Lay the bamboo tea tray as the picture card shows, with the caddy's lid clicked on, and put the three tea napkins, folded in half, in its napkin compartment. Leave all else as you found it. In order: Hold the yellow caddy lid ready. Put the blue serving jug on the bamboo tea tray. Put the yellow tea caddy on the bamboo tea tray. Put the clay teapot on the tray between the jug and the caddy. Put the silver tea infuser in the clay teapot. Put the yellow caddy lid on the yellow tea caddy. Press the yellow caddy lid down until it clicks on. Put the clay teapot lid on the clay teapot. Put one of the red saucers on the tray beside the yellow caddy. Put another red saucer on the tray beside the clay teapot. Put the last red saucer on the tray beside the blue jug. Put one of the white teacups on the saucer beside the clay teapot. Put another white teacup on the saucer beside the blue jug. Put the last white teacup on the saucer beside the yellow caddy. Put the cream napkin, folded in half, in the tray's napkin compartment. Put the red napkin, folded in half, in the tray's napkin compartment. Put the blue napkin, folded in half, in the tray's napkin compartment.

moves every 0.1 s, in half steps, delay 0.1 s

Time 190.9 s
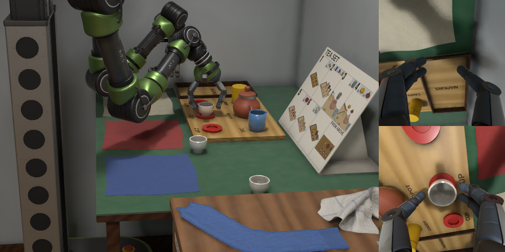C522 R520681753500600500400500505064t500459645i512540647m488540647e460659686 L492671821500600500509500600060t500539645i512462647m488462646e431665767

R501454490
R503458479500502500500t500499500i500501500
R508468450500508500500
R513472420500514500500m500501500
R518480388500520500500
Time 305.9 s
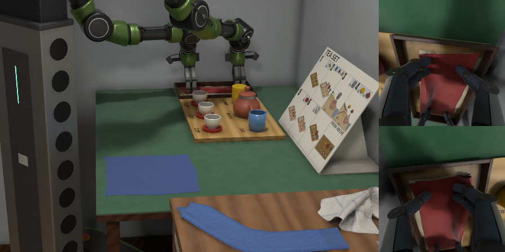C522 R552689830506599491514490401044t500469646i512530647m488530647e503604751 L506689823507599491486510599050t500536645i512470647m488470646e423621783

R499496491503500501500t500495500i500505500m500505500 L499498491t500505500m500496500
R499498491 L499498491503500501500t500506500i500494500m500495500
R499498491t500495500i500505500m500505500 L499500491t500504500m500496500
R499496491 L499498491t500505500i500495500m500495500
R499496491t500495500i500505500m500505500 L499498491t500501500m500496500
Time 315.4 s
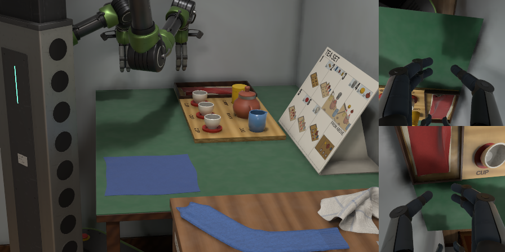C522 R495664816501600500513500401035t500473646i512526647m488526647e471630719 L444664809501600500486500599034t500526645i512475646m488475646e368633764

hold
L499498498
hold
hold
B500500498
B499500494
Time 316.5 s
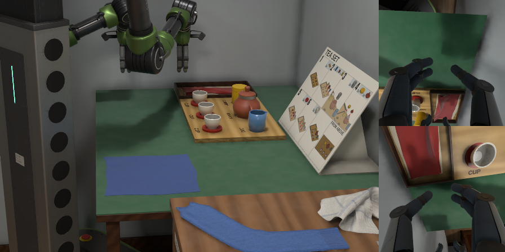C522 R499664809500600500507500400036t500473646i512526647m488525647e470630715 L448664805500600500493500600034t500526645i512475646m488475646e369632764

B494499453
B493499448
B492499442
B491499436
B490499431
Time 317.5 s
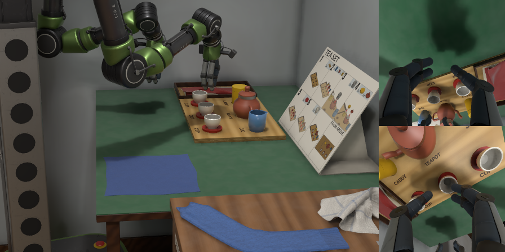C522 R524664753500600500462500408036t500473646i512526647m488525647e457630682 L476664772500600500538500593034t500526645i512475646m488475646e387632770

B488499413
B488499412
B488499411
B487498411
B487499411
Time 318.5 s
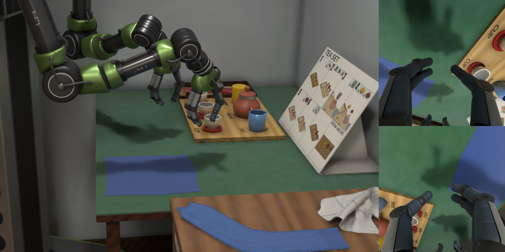C522 R514664669500600500415500448036t500473646i512526647m488525647e418630651 L487664712500600500585500553034t500526645i512475646m488475646e413632764

B490499426
B490499430
B491499435
B491499441
B492499447
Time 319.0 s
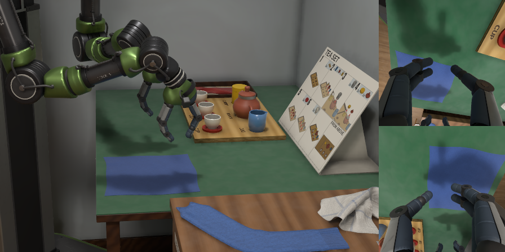C522 R496664640500600500404500471036t500473646i512526647m488525647e398630647 L480664689500600500596500529034t500526645i512475646m488475646e422632757

B493499453
B495499459
B495499465
B496499471
B497500478
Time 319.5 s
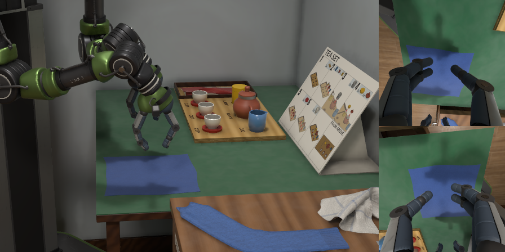C522 R481664625500600500401500486036t500473646i512526647m488525647e385630646 L473664675500600500599500514034t500526645i512475646m488475646e427632751

B498500486
B499500493
hold
hold
R500514500 L500514500
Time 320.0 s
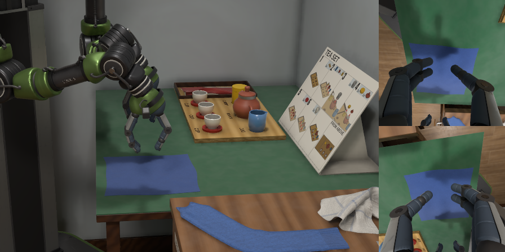C522 R477664621500600500401500489036t500473646i512526647m488525647e381630647 L471664672500600500599500511034t500526645i512475646m488475646e428632749

R502534499 L502534499
R506570498501498502500 L503570498499498503500
R511598498499496503500 L507600496499496503500
R512614497 L507614496
R511612495498496501500 L507612496499496503500
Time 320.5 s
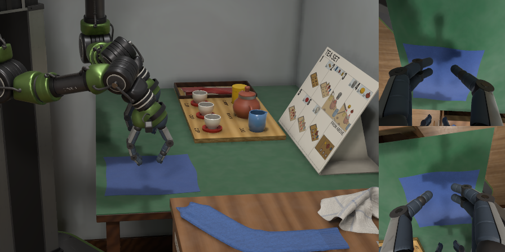C522 R479675621498600500401498488035t500473646i512526647m488525647e381630647 L472675672499600500599501512034t500526645i512475646m488475646e427632750

R508588497 L505588497
R503562498 L502564499
R500540500 L500540500
R498528501 L498528501
R498520501 L498520501
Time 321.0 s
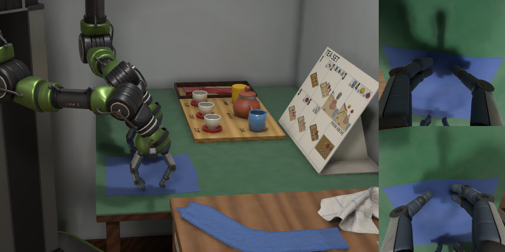C522 R480691620498600500401498487035t500473646i512526647m488525647e382630646 L473691671498600500599502513034t500526645i512475646m488475646e427632750

R498514501 L498514501
L498508501
R498504501
hold
hold
Rt500503499i500498499m500498499 Lt500498500i500502500m500502500
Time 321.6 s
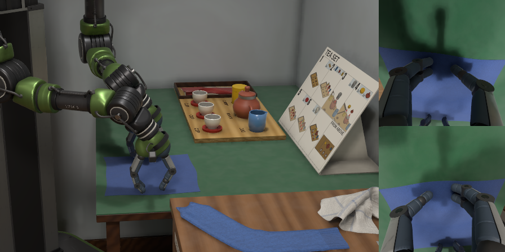C522 R480693621499600499401499487035t500474646i512526647m488525647e382630646 L473693671498600500599502513034t500526645i512475646m488475646e427632750

Rt500508498i500493499m500494499 Lt500491498i500507499m500507499
Rt500514496i500489497m500490498 Lt500485495i500512497m500512497
Rt500516494i500486496m500488496 Lt500483494i500513496m500512496
Rt500507498i500491498m500493498 Lt500491497i500509498m500507498
Rt500500501i500498500m500499500 Lt500499501i500503500m500502500
Rt500497503i500502502m500501502 Lt500503503i500499502m500499502
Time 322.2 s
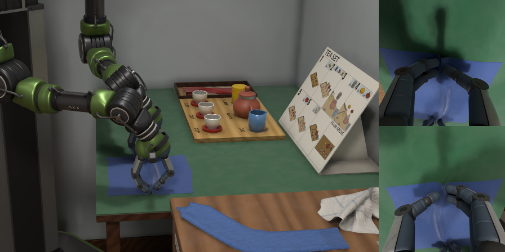C522 R480693620498600499401498487008t500488641i512514643m488514643e382630646 L473693671498600500599502513006t500510640i512487643m488487643e427632750

Rt500495503i500504502m500503502 Lt500506503i500496502m500496502
Ri500503502m500503502 Lt500507503i500495502m500495502
Rt500501500i500499500m500499500 Lt500507503i500494502m500495502
Rt500507498i500494499m500495499 Lt500502501i500499501m500500501
Rt500513495i500490497m500490497 Lt500494499i500505499m500506499
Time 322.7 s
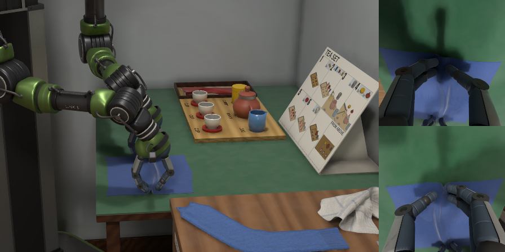C522 R480693621498600499401498487015t500484644i512516645m488516646e382630646 L473693671498600500599502513015t500516644i512484646m488483646e427632750

Rt500512495i500490497m500490497 Lt500488495i500511496m500511496
Rt500506498i500495498m500493498 Lt500487495i500511496m500511496
Rt500504499i500496499m500496499 Lt500490496i500509497m500509497
Rt500501501i500497500m500499501 Lt500494498
Rt500504499i500494499m500496500 Lt500493497i500507498
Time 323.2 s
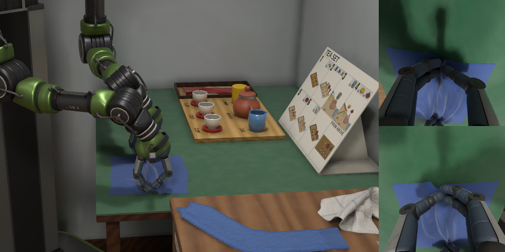C522 R480693621498600499401498487000t500496640i512508644m488507643e382630646 L473693671498600500599502513000t500507641i512491644m488491644e427632750

Rt500506498i500493498m500495499 Li500508498m500506498
Rt500507497i500492497m500494498 Lt500492497
Rt500508497i500492497 Lm500507498
Rm500495498 Li500508497
Ri500491497 Li500509497
Rm500494498 Lt500491496m500508497
hold
Rt500508496
Ri500490496m500494497
Rt500509496
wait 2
R500496500 L498496501
R500490500 L498490501
R500476500 L498476501
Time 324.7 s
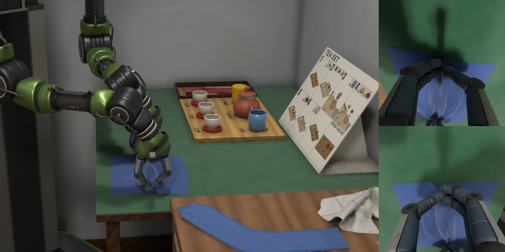C522 R480693621498600499401498487000t500496642i512507645m488504644e382630646 L473693671498600500599502513000t500507642i512491645m488492644e427632750

R498464501m500494497 L498464501t500490496
R498452501 L498452501
R496448500 L498448501499500498500i500510496
R498444501 L498446501m500508497
R498444501502500499500 L498444501
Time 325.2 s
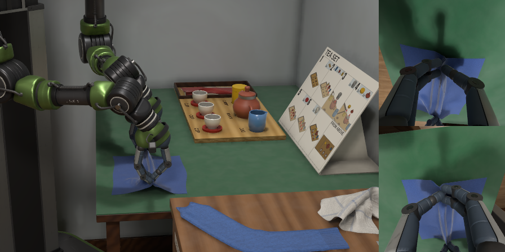C522 R480685621498600499401498487000t500497642i512508645m488504644e382630647 L473685671498600499599502513000t500507642i512491645m488492645e427632750

R498442501 L498444501502500499500
R498442501 L499442498
R500440500501500497500 L499442498501500497500
R499440498 L498440501t500490495
R499438498500500496500 L500438500501500494500
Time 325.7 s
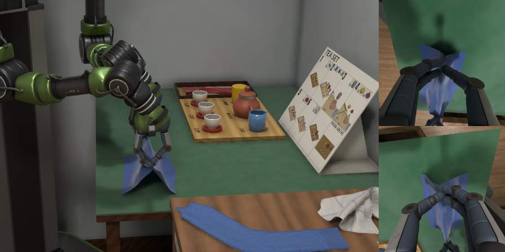C522 R480674621499600500401499487000t500497642i512508645m488504644e382630646 L473674671499600500599501513000t500507642i512491645m488492645e427632749

R501438497500500493500 L501436497502500492500
R505436492501500487500 L505436492503500486500
R507434488504500481500 L507434488502500482500
R510434482504500476500 L511436484504500476500
R513436480503500472500 L511436481504500473500
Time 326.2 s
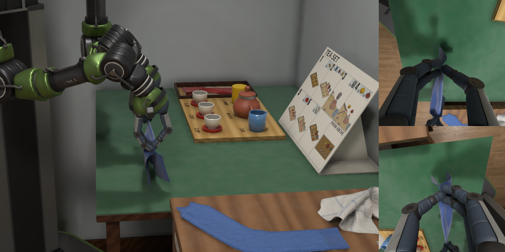C522 R481661619507600501401507487000t500497642i512508645m488504644e382630646 L474661670507600501599493513000t500507642i512491645m488492645e429633746

R514438474503500472500 L514438474503500472500
R515442469503500472500 L515440469503500472500
R519444464503500472500 L518444462503500472500
R520450461503500472500 L520450461503500472500
R518460465504500476500 L518460465504500476500
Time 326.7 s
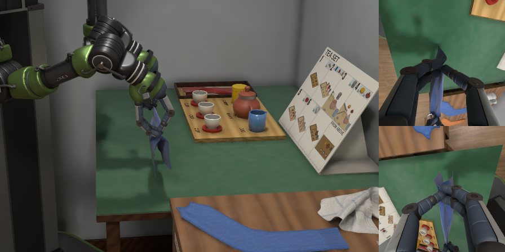C522 R485650613526596503404526487000t500497642i512508645m488504644e380630644 L478649664526596503596474513000t500507642i512491645m488492645e431633739

R513472472502500482500 L513472472502500482500
R506482484 L506484484
hold
hold
hold
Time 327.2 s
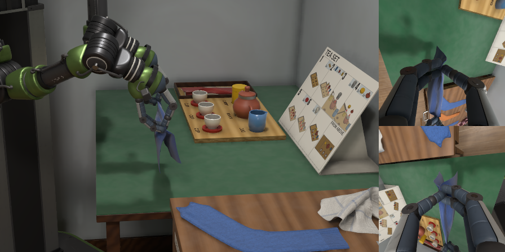C522 R488645609535593505407536487000t500497642i512508645m488504644e381630643 L481645659535593505593464512000t500507642i512492645m488492645e432633733

hold
hold
hold
R498500501
R497500499
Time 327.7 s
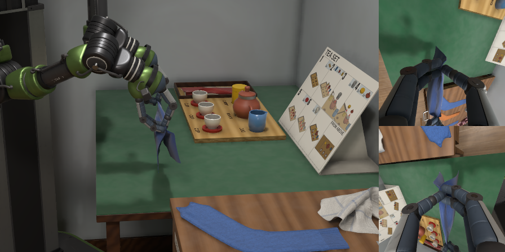C522 R488645609536593505407536488000t500497642i512508645m488504644e381630643 L481645659535593505593464512000t500507642i512492645m488492645e432633733

hold
hold
R498500501t500508496
Lm500508497
hold
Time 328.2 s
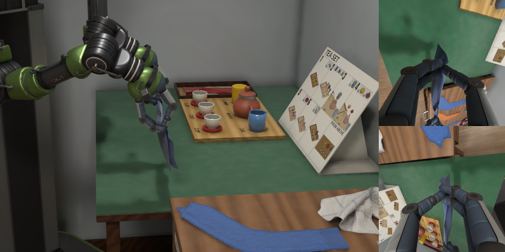C522 R488645609536593505407536488000t500498641i512507645m488504644e381630642 L481645660535593505593464512000t500506642i512493645m488493645e432633733

hold
Ri500489495 Lt500490496i500509496
hold
hold
Lm500509496
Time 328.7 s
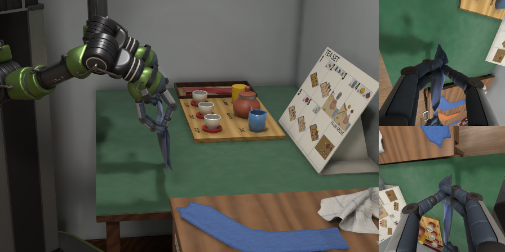C522 R488645609536593505407536488000t500498641i512508646m488504644e380630643 L481645660535593505593464512000t500506642i512493645m488493645e432633733

Li500510496
hold
hold
hold
Lt500490495
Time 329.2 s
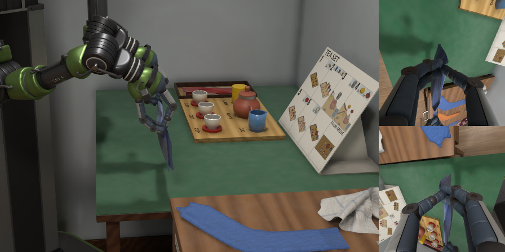C522 R488645609536593505407536488000t500498641i512508646m488504644e380630643 L481645660535593505593464512000t500506642i512493645m488493645e432633733

hold
hold
hold
hold
hold
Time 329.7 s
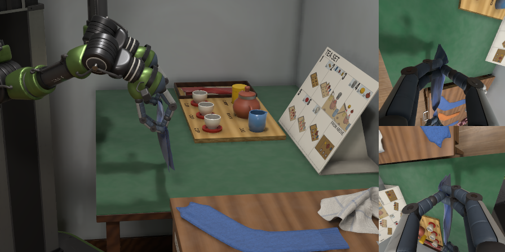C522 R488645609536593505407536488000t500498641i512507646m488504644e380630643 L481645660535593505593464512000t500506642i512493645m488493645e432633733

hold
hold
hold
hold
hold
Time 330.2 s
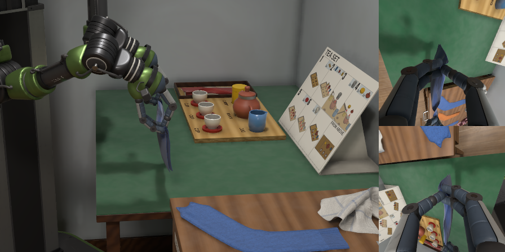C522 R488645609536593505407536488000t500498641i512508646m488504644e380630643 L481645660535593505593464512000t500506642i512493645m488493645e432633733

hold
hold
hold
hold
hold
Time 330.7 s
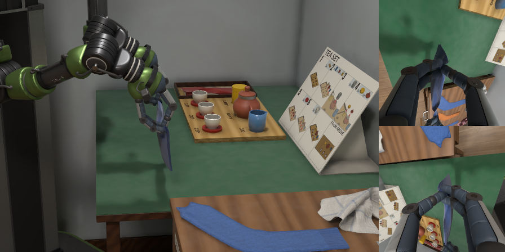C522 R488645609536593505407536488000t500498641i512508646m488504644e380630643 L481645660535593505593464512000t500506642i512493645m488493645e432633733

hold
hold
hold
hold
hold
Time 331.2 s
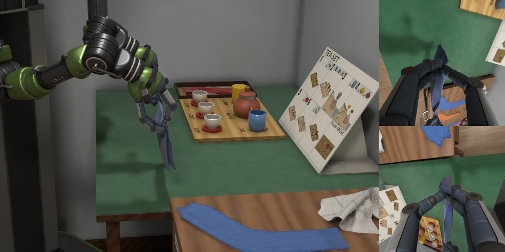C522 R488645609536593505407536488000t500498641i512508646m488504644e380630643 L481645660535593505593464512000t500506642i512493645m488493645e432633733

hold
hold
hold
hold
hold
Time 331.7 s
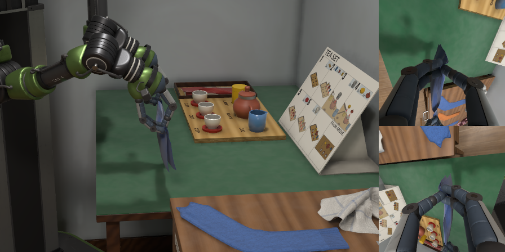C522 R488645609536593505407536488000t500498641i512508646m488504644e380630643 L481645660535593505593464512000t500506642i512493645m488493645e432633733

hold
hold
hold
hold
hold
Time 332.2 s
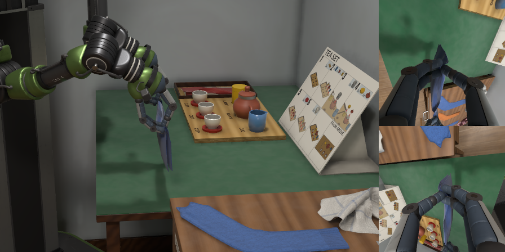C522 R488645609536593505407536488000t500498641i512508646m488504644e380630643 L481645660535593505593464512000t500506642i512493645m488493645e432633733

hold
hold
hold
hold
hold
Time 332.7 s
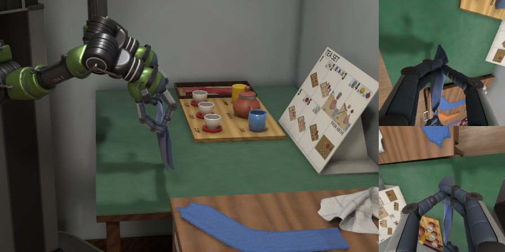C522 R488645609536593505407536488000t500498641i512508646m488504644e380630643 L481645660535593505593464512000t500506642i512493645m488493645e432633733

hold
hold
hold
hold
hold
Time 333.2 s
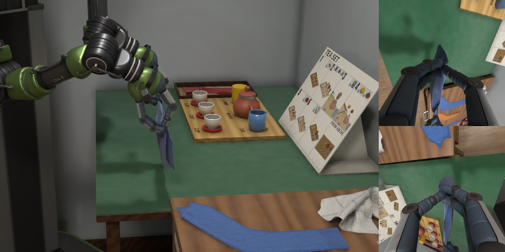C522 R488645609536593505407536488000t500498641i512508646m488504644e380630643 L481645660535593505593464512000t500506642i512493645m488493645e432633733

hold
hold
hold
hold
hold
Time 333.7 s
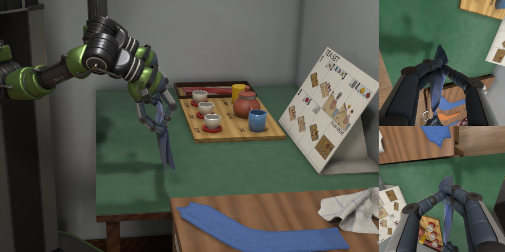C522 R488645609536593505407536488000t500498641i512508646m488504644e380630643 L481645660535593505593464512000t500506642i512493645m488493645e432633733

hold
hold
hold
hold
hold
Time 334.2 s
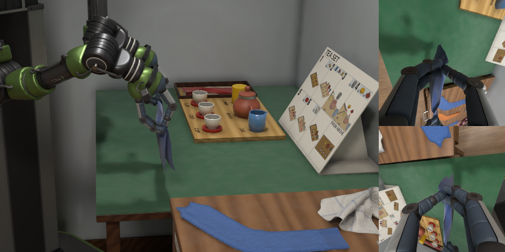C522 R488645609536593505407536488000t500498641i512508646m488504644e380630643 L481645660535593505593464512000t500506642i512493645m488493645e432633733

hold
hold
hold
hold
hold
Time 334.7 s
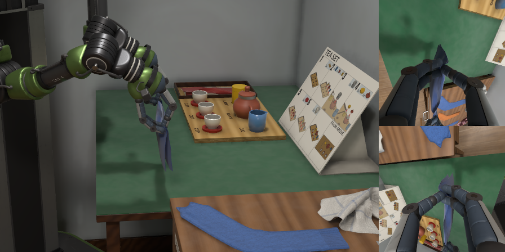C522 R488645609536593505407536488000t500498641i512508646m488504644e380630643 L481645660535593505593464512000t500506642i512493645m488493645e432633733

hold
hold
hold
hold
hold
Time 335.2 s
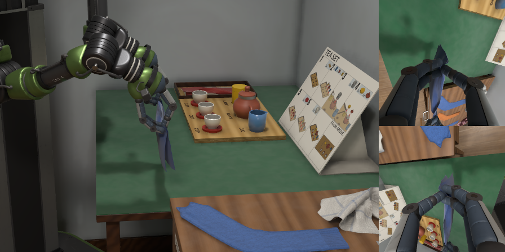C522 R488645609536593505407536488000t500498641i512508646m488504644e380630643 L481645660535593505593464512000t500506642i512493645m488493645e432633733

hold
hold
hold
hold
hold
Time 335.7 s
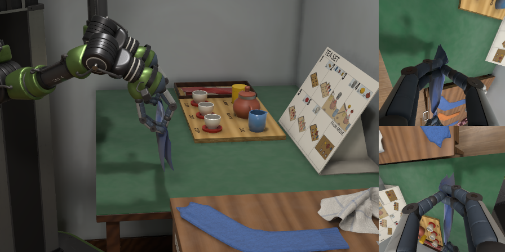C522 R488645609536593505407536488000t500498641i512508646m488504644e380630643 L481645660535593505593464512000t500506642i512493645m488493645e432633733

hold
hold
hold
hold
hold
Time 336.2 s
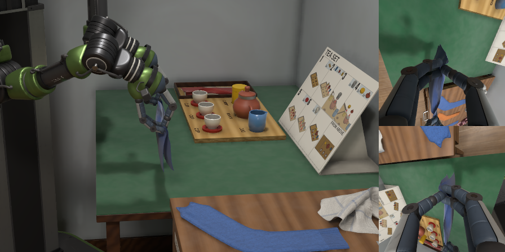C522 R488645609536593505407536488000t500498641i512508646m488504644e380630643 L481645660535593505593464512000t500506642i512493645m488493645e432633733

hold
hold
hold
hold
hold
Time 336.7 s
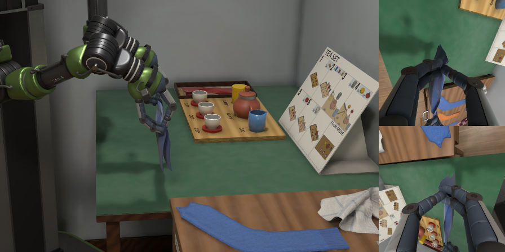C522 R488645609536593505407536488000t500498641i512508646m488504644e380630643 L481645660535593505593464512000t500506642i512493645m488493645e432633733

hold
hold
hold
hold
hold
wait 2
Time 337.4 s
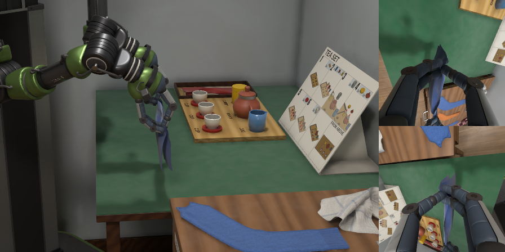C522 R488645609536593505407536488000t500498641i512508646m488504644e380630643 L481645660535593505593464512000t500506642i512493645m488493645e432633733

hold
hold
hold
hold
hold
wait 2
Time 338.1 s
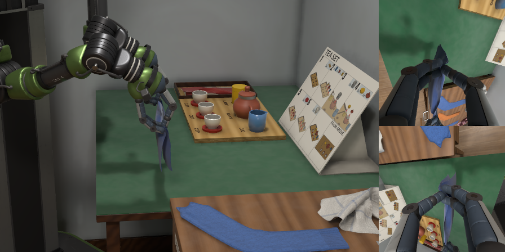C522 R488645609536593505407536488000t500498641i512508646m488504644e380630643 L481645660535593505593464512000t500506642i512493645m488493645e432633733

hold
hold
hold
hold
hold
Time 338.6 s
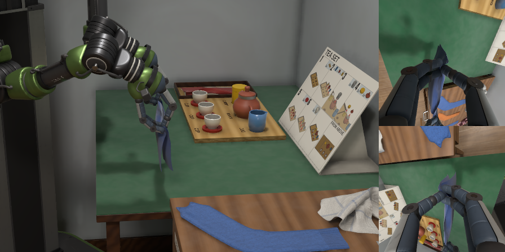C522 R488645609536593505407536488000t500498641i512508646m488504644e380630643 L481645660535593505593464512000t500506642i512493645m488493645e432633733

B500500502
B500500508
B500500517
B500500526
B499500535
B499500544
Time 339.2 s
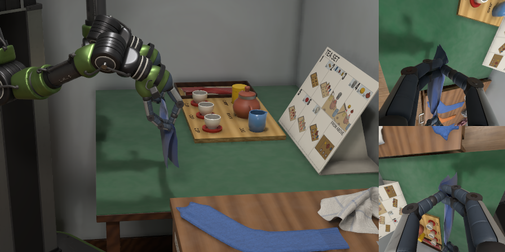C522 R493645615535593507408536482000t500498641i512508646m488504644e383630643 L483645665535593507592464517000t500506642i512493645m488493645e431633735

B499500553
B500501560
B500501566
B500500572
B499500577
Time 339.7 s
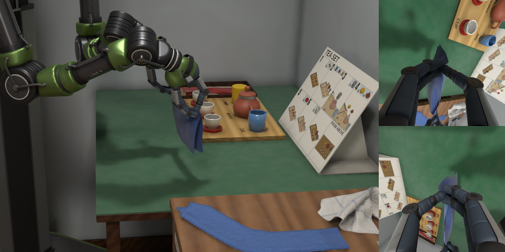C522 R510645641533593514414536464000t500498641i512508646m488504644e396630645 L490645688533593514586464536000t500506642i512493645m488493645e425633745

R498498501 B499500581
B499501583
B499500585
B499500586
B499500586
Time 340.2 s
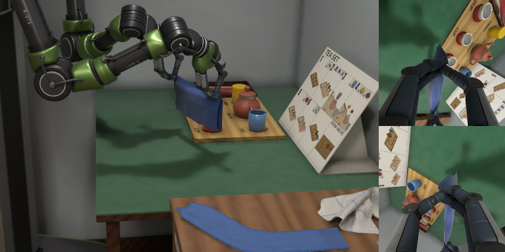C522 R524645682527593523428536440000t500498641i512508646m488504644e414630653 L491645721527593523572464560000t500506642i512493645m488493645e413633757

Rm500494498 B499501584
B499501582
B500500579
B500500574
Rm500493497 B499500568
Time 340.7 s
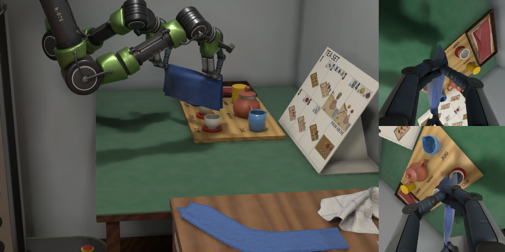C522 R526645726520593530449536422000t500498641i512508646m488504644e429630665 L483645754520593530551464578000t500506642i512493645m488493645e397633765

B499501562
B500500555
B500500547
B499500539
B499501530
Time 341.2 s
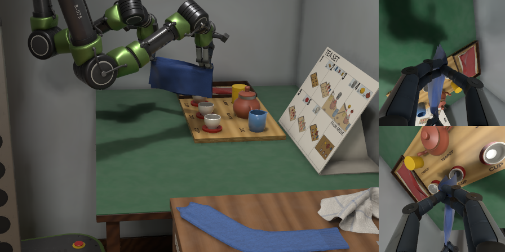C522 R519645755513593533466536413000t500498641i512508646m488503644e437630677 L471645774513593533535464587000t500505642i512494645m488493645e384633767

B500500521
L497498499 B500500511
B501499507
B505497514
B511494528
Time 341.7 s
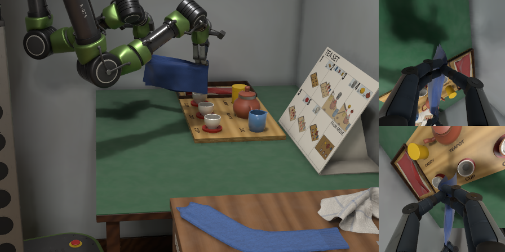C522 R516645763511593534471536411000t500498641i512508646m488503644e439630681 L467645779511593534529464589000t500505642i512494645m488493645e380633768

B517492543
B522490556
B525488566
B527487573
B528487575
